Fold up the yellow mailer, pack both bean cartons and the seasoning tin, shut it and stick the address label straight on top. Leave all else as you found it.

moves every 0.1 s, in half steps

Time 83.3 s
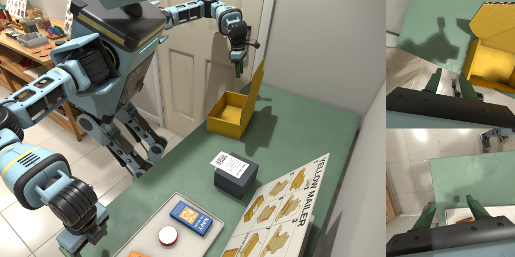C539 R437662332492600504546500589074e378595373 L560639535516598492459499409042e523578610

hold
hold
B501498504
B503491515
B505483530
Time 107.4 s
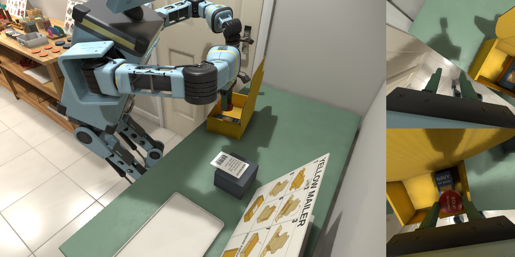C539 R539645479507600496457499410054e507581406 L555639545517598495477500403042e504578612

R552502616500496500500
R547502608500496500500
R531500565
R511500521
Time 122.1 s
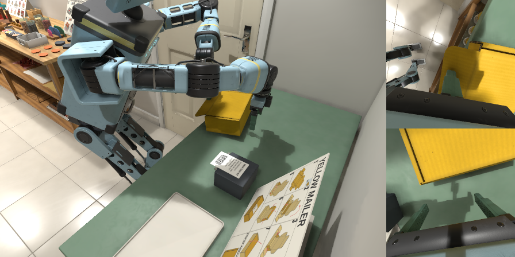C539 R568654463501600499542500591110e510582416 L521661511513599494589486458000e520576584

R501538592 L495550502
R473532560 L503544499
R473518526 L506522496
R488506510 L506494496
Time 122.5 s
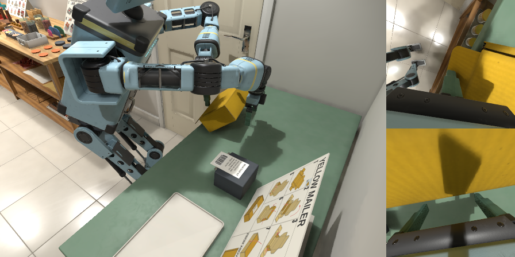C539 R566661476500600500542500591110e511587425 L520669511512599494590486458000e521582583

L513472494497500497500
L517464494497500492500
L523460491495500490500
L527456487494500489500e495470502
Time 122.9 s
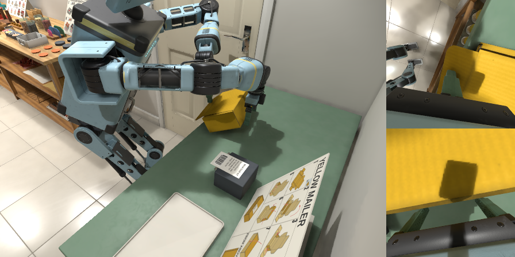C539 R566661477501600500542500591110e511587425 L524662510517598492589481458000e520578585

L532458482494500487500
L539460481494500487500
L546466479493500485500
L552472477493500485500
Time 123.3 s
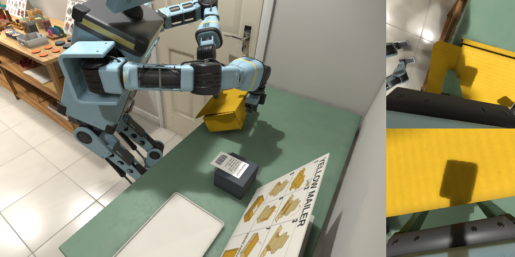C539 R566660476501600500543500590110e511587425 L532654506527596487586471459000e519573584

L537482482495500490500
L518492492
hold
L503500499
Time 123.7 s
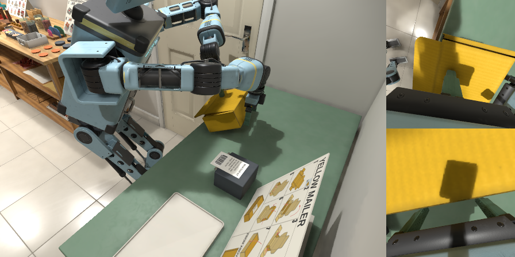C539 R566661477501600500543500591110e511587425 L537651503531594486585466460000e519573584

hold
hold
L477504510501500503500
L453508523503500508500
L437524530506500513500e497506514
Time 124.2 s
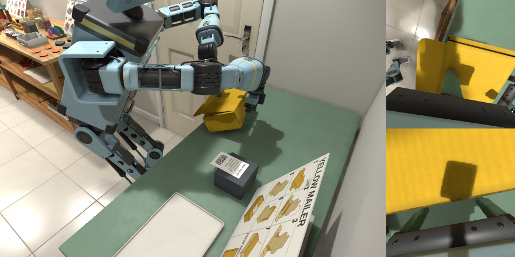C539 R566661477501600500542500591110e511587425 L532652506528595487586469459000e519573585

L435540531507500515500e500512506
L445548526506500513500
L462548520505500510500
L482540508
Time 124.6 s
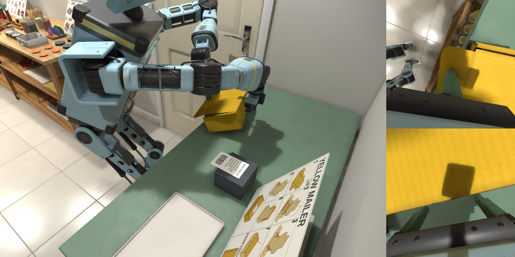C539 R566661477501600500542500591110e511587425 L521661511520598490588478458000e519577586

R503500499 L500526500
R513498494 L505514498
R523494490 L503506499
R530484488 L505496498
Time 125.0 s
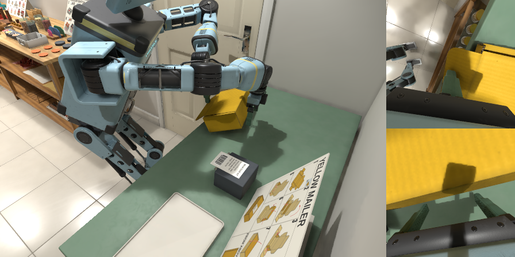C539 R568660476501600500542500591110e512587426 L521665511519598491588479458000e520580586

R531476486 L510488495501500503500
R521474491 L513484494503500503500
R509476499 L514482492502500505500
R501478503 L515484493
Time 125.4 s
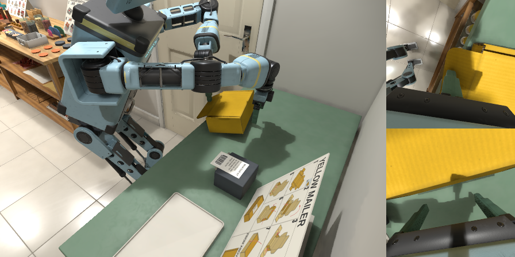C539 R573655474501600500542500591110e512586428 L523661510517598492589482458000e520577585

R501478503 L515486493501500503500
R502480501 L514488492503500503500
R500482500 L514490492
R500488500499500502500 L511492494500500504500e500488494
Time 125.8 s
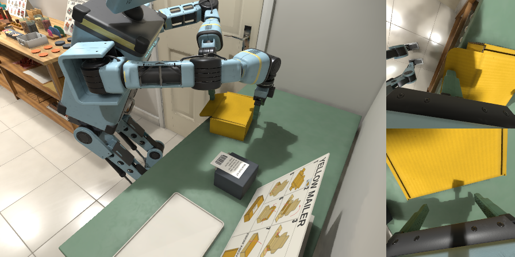C539 R573650474501600500542500591110e512584428 L526658508515599494589484458000e520576584

L513492494
hold
hold
hold
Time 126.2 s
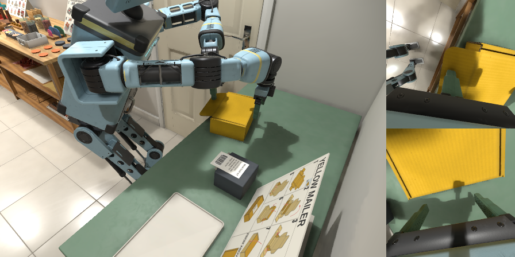C539 R573650474500600500542500591110e511583429 L527657508513599493589485458000e520574583

hold
R471500521500498500500
R446504539500496500500
R450510536500496500500
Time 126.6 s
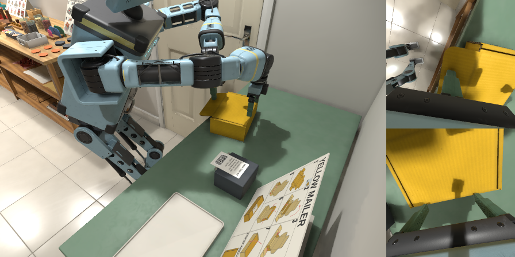C539 R566650479500600500540500592110e511582427 L528657508513599493589485458000e520574583

R471518521
R486526510
R492528503e501506503 L498502499
R497518503 L484514496502496501500
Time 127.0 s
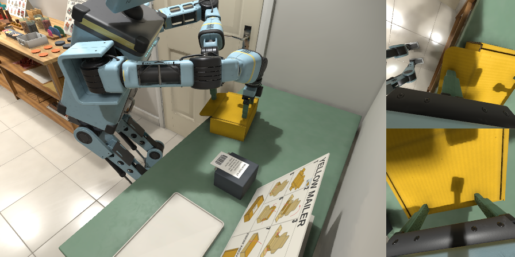C539 R563654481500600500540499592109e511582426 L527658508514599494590485458000e520575583

R499510502500498500500 L471526493501494503500
L472538496
L480544503502500505500
L488544504503500508500
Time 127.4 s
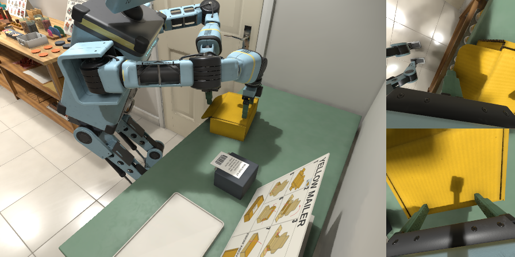C539 R563654481500600501540499592110e511582426 L522665507511599495591488460000e521579580

L495544502503500508500
L499530502502500505500
L504510500
hold
hold
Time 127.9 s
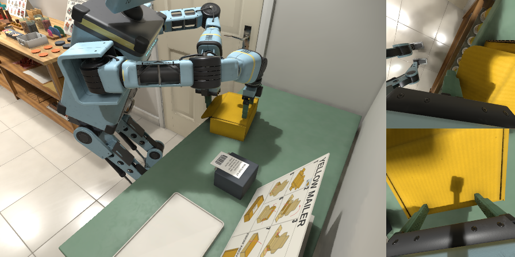C539 R563654481501600501540499592110e511582426 L521670507508600496591491460000e522583579

R505496498
R516484491
R542486475
R554502465
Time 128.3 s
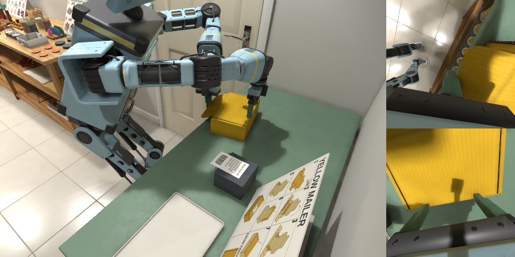C539 R569652478500600500539500592110e511582428 L522670507509600496591491460000e522583579

R535532470
R508548486
R491540496 L503494499498500495500
R489520502 L507484498495500490500
